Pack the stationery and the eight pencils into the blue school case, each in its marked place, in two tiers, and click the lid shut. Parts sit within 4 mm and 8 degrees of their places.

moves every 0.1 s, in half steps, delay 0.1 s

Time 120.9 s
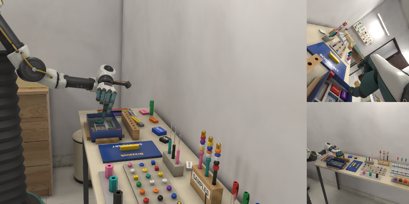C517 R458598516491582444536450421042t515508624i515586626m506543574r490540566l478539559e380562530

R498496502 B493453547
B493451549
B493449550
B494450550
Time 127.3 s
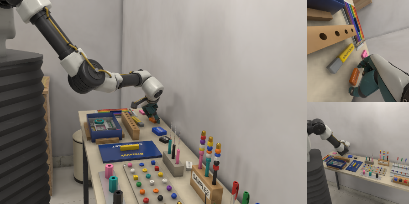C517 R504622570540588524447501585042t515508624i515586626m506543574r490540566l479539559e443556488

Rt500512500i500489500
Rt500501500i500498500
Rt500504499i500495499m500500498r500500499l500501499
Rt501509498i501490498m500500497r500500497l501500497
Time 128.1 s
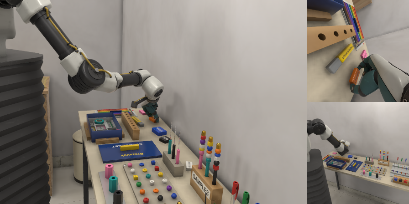C517 R504620570540588524447501585029t515516624i515577625m506544571r490540563l479540556e443556487

R446446449495508493500i501488498m500500497r500500497l500500498
R424450426494512491500
R414454418492514489500m500500497r500501497l500501498
R409458412490516490500
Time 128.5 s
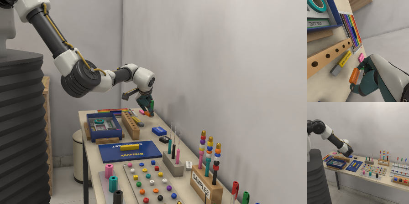C517 R495610561545587519452506587029t515517625i515577625m506544567r490540560l479540554e442554468

R410462414488516492500t500512498m500500497r500501498l500501498
R410472414489516496500
R414486414490516500500m500501498r499501498l500501499
R421506419497514505500
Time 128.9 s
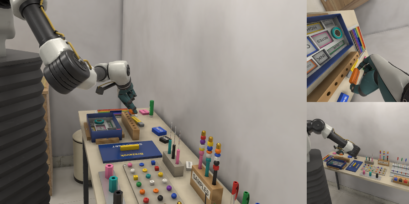C517 R475602540552585507463515592029t515517624i515577625m506544563r490541557l478541551e438538440

R433520431501512506500
R450524448503508506500
R468522467503504506500
R483512487
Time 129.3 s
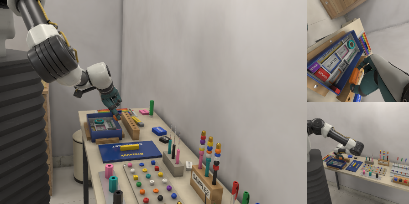C517 R463606527549587504469513594029t515517624i515577625m506545563r490542556l478542551e433532430

hold
R498500502500500500500
hold
hold
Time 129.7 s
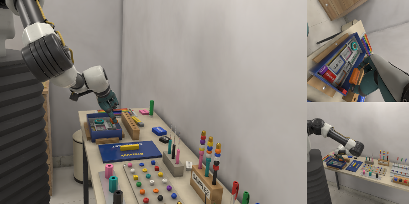C517 R462607525548587504469512594029t515517624i515577625m506545563r490542556l478542551e432532429

R498504502501498496500
R497512505505494491500
R497526505506492489500
R499540504
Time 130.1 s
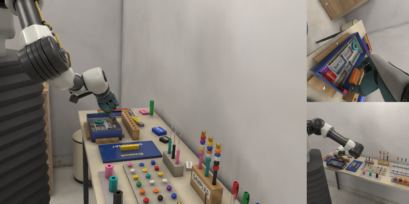C517 R462609525550586506468512594029t515517624i515577625m506545563r490542556l478542551e428535429

R500544502
R499536504
R498522502
hold
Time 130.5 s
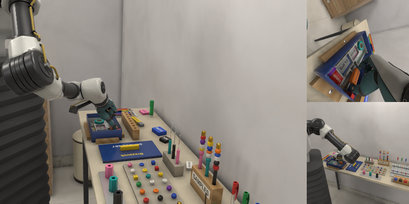C517 R462617526553584509466511594029t515517624i515577625m506545563r490542556l478542551e417544432

R498500502
R498498502
hold
hold
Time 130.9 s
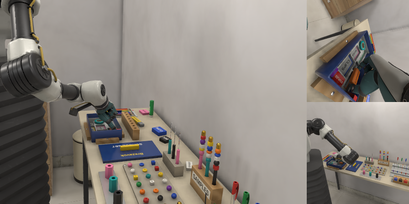C517 R462618526553584509466511594029t514517624i515577625m506545563r490542556l478542551e417545432

hold
R499498504
hold
R501498504
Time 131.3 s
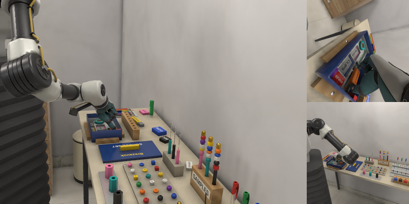C517 R462618526553584509466511594029t514517624i515577625m506545563r490542556l478542551e417545432

hold
hold
Ri501490499r500501500
Rt501506499i501495499
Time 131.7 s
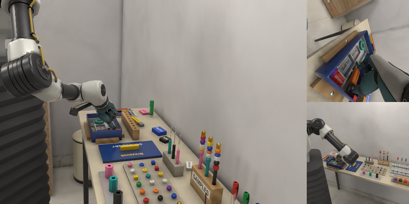C517 R462618526553584509466511594029t514517624i515577625m506545563r490542556l478542551e417545432

Rt500499500i500501500r500499500
Rt500497500i500502500r500499500
Rt500496500i500504500
Rt500496500
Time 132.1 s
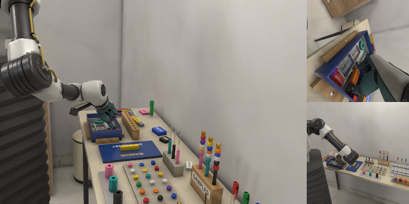C517 R462618526553584509466511594032t514514624i515579625m506545563r490542556l478542551e417545432

Rm500500501r500500501l500500501
Rt500499500m500499506r500500503l501498503
Rm500498507r500499503l501497504
R497496505494500499500m500499507r500499507l500499504
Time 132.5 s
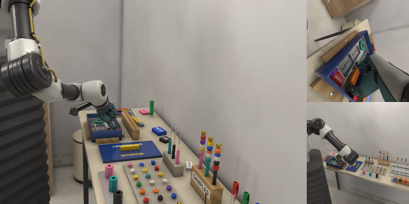C517 R462618526553584509466511594037t514511624i515582625m506544564r490542558l478541552e417545432

R497494507483500495500m500500506r500499505l500499502
R498490511470500491500r500500504l500500502
R497488515459500487500r500500502
R494488513457500485500r500500502l500500503
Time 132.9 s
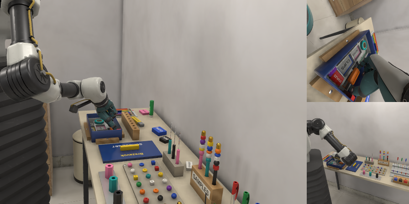C517 R462617526556582497467526591036t515512624i515582625m506543573r490540564l478539556e411553439

R496488511463500488500m500500501l501500502
R498492502477500494500
R503496493489500498500l501500501
R506498487
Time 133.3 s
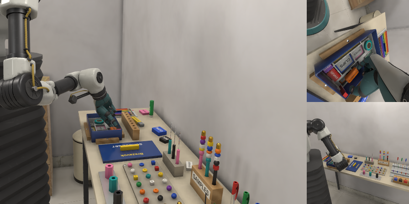C517 R461615527562576481469546583036t515512624i515582625m506543574r490540566l479539559e404561449

R505498485
R504496487
R504498487
R505498491
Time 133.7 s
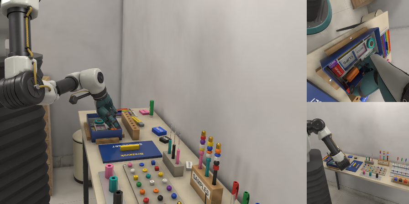C517 R463615524562576480470547583036t515512624i515582625m506543574r490540566l479539559e407559446

hold
R499496504
R495494509
R496478511
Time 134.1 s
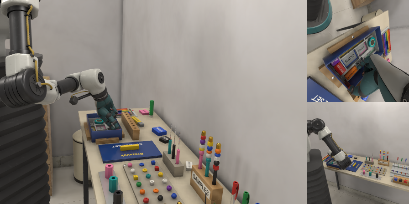C517 R463615523562576480470547583036t515512624i515582625m506543574r490540566l479539559e409557444

R497456507
R499444504
R500446502
R500462502
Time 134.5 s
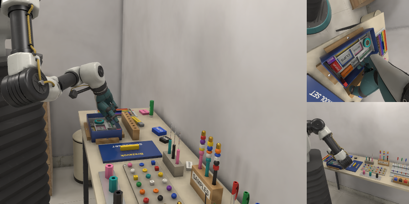C517 R463608524562576480470547583036t515512624i515582625m506543574r490540566l479539559e412556443

R499482504
hold
R499496504
hold
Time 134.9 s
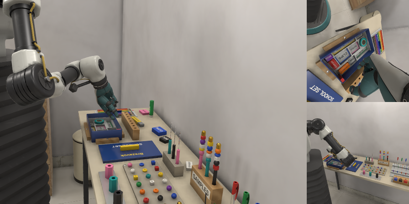C517 R463603524562576480470547583036t515512624i515582625m506543574r490540566l479539559e416554441

hold
R517496513501496504500t501501500i500499500
R535492526502490512500t501505500i500495500m500500499r500500499
R555492537501484518500t501503500i500497500m500501500r500500501
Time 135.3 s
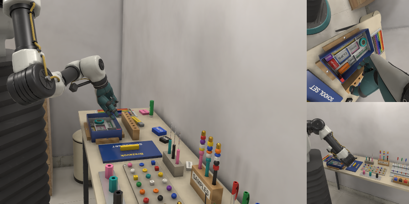C517 R465603525561577481467546582035t515512624i515581625m506543574r490540566l479539559e424550441

R569496536502480522500t500504500i500496500r500500499
R579500533502478524500t499500500i500501500m500500501r500500501
R593508520501474526500i500501500
R603516510499472527500t500499500
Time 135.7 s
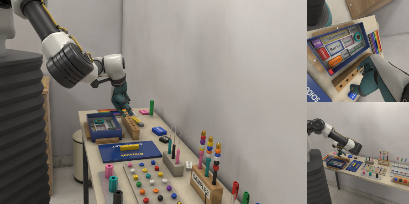C517 R477603531552585489452540578030t515516624i515578625m506544574r490540566l479539559e445537445

R606522489507476527500
R602526466515484526500
R596524448522492522500
R581520443526500520500
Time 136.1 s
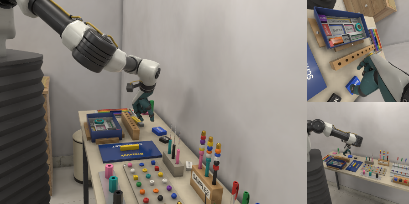C517 R501609528535594501433524570032t515515624i515579625m506543575r490540566l479539559e458527454

R571516441527506517500
R552512450525506514500
R533508466520506509500
R513504483511504504500
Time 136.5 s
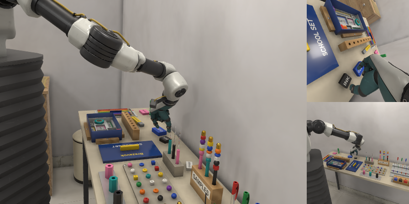C517 R514613518525595518433503574032t515515624i515579625m506543575r490540566l479539559e460528458

hold
hold
hold
R498496498
